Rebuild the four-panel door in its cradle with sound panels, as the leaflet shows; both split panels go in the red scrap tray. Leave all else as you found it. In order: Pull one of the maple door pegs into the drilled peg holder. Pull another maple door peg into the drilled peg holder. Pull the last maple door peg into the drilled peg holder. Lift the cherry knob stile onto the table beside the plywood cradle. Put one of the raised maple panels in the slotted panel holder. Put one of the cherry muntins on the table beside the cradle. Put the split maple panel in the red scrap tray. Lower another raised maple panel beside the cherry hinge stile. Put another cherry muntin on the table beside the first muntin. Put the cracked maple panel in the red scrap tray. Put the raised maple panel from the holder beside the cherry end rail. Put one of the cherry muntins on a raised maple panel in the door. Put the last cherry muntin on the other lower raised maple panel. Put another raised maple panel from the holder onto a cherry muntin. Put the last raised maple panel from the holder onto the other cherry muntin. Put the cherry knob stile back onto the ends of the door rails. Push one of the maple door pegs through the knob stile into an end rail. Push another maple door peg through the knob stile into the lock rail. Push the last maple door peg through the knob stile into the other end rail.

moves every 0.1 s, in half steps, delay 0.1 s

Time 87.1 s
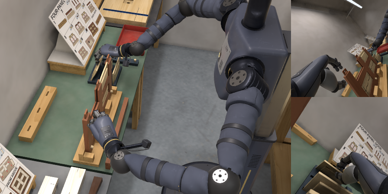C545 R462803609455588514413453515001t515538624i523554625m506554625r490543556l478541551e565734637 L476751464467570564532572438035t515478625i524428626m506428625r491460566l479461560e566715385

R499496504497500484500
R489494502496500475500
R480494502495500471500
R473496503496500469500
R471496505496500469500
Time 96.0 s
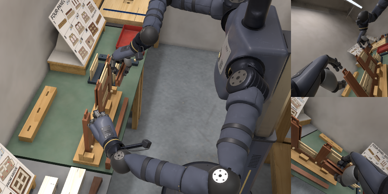C545 R493762546500600500402500518014t516531625i523561625m506560625r490543556l478542551e539712622 L476751464467570564532572438035t515478625i524428626m506428625r491460566l479461560e566715385

R526580571
R523582569
R521584569e554520544
R517584567e552516539
R512586563e548520532
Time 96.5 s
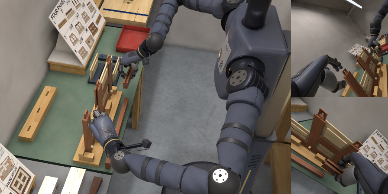C545 R499783563500600500402500518014t516531625i523561625m506560625r490543556l478542551e552719634 L476751464467570564532572438035t515478625i524428626m506428625r491460566l479461560e566715385

R511590559e543524523
R508590551t499512497e531524513
R503586539
R500570523
R501552509
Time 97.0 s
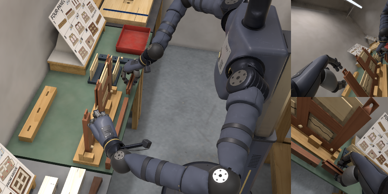C545 R501807578500600500402500518014t515531625i523561625m506560625r490543556l478542551e562725639 L476751464467570564532572438035t515478625i524428626m506428625r491460566l479461560e566715385

R501538503
R500530500
R500518500
R500510500
hold
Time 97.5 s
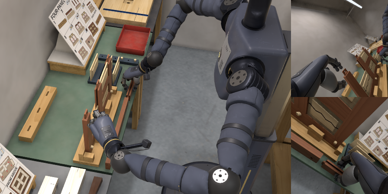C545 R502817580500600500402500518014t515531625i523561625m506560625r490543556l478542551e563730637 L476751464467570564532572438035t515478625i524428626m506428625r491460566l479461560e566715385

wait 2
Rt500509497i500497499m500494497
R500500500t500503499i500499500m500498499
R500498500t500499500i500501500m500501500
R500494500t500498500i500502500m500502500
R500482500t500497500i500504500m500503500
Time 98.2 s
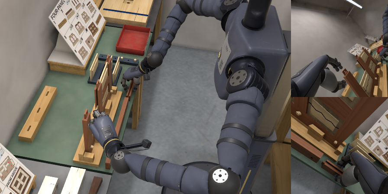C545 R502818580500600500402500518017t515530625i524562625m506561625r490543556l478542551e563730637 L476751464467570564532572438035t515478625i524428626m506428625r491460566l479461560e566715385

R500464500t500496500i500505500m500504500e497476509
R501436496t500493500i500507500m500508500r500498504l500499503
R500414489t500495500
R499408472r500498507l501498506
R497408454t500500499r500500504l500499503e473472493
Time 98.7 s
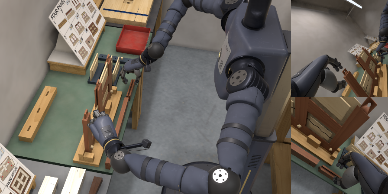C545 R502799577500600500402500518032t515523625i524570625m506570625r490541560l478540554e562723640 L476751464467570564532572438035t515478625i524428626m506428625r491460566l479461560e566715385

R491410442r500500502e458472481
R488414437r500500502l500500502e450476472
R485416433e445476464
R482420430r500500502
R478422429r500500502l501500502
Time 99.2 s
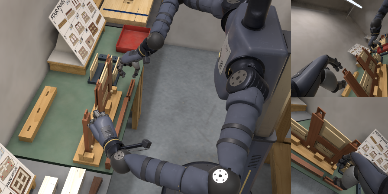C545 R498776559500600500402500518032t515523624i524570625m506570625r490541564l478539558e548716631 L476751464467570564532572438035t515478625i524428626m506428625r491460566l479461560e566715385

R476426428
R472428427
R469432424r500499501e443466432
R463434424
R461436423
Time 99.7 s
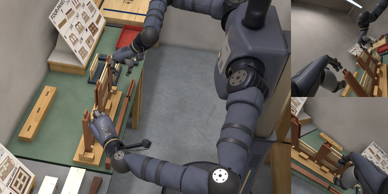C545 R490756539500600500402500518032t515523624i524570625m506570625r490540566l479539559e533708614 L476751464467570564532572438035t515478625i524428626m506428625r491460566l479461560e566715385

R459440422
R454444420
R448454418
R443464419e475472413
R439480420
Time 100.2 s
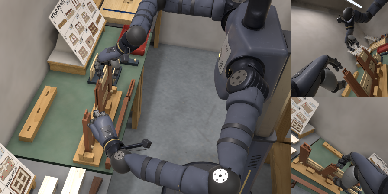C545 R478743519501600500402501518032t515523624i524570625m506570625r490540566l479539559e524703595 L476751464467570564532572438035t515478625i524428626m506428625r491460566l479461560e566715385

R437502425
R451534445
R469558468
R483560488
R494558500
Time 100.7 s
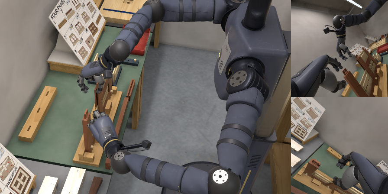C545 R465751503501600500402501517032t515523624i524570625m506570625r490540566l479539559e522705574 L476752464467570564532572438035t515478625i524428626m506428625r491460566l479461560e566715385

R499570504e504532501
R501588503e506540500
R502600501e508548494
R500604500e511552491
R500594500e512548489
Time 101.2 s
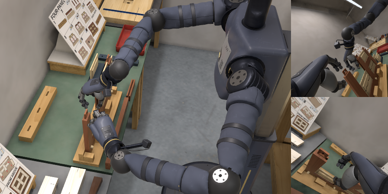C545 R465772504501600500402501518032t515523624i524570625m506570625r490540566l479539559e523714573 L476751464467570564532572438035t515478625i524428626m506428625r491460566l479461560e566715385

R502578501e514548490
R502552501e513542494
R502532501e510532495
R500514500
hold
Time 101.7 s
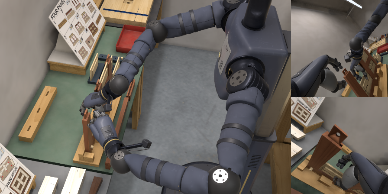C545 R465789504500600500402500518032t515523624i524570625m506570625r490540566l479539559e526726571 L476751464467570564532572438035t515478625i524428626m506428625r491460566l479461560e566715385

R499500502
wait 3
Rt500504500i500496500m500495500
hold
Ri500496500m500495500
Rt500503500i500495500m500495500
